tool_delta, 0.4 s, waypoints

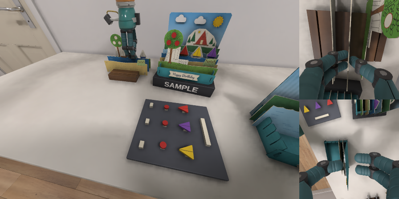R 276 -45 202, 0 100 0, 39 0 92, 19, tips 0 -19 129, 12 17 130, -12 17 131. L -72 147 443, 2 100 5, 19 -5 98, 0, tips 0 8 145, 12 -9 147, -12 -9 146. Base. Head 11 43. Camera 230, 0 68 73, 100 0 0

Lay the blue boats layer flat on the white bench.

R500500500500500500499t500500500i500500500m500500500 L500500494500500500499t500490496i500507498m500506497
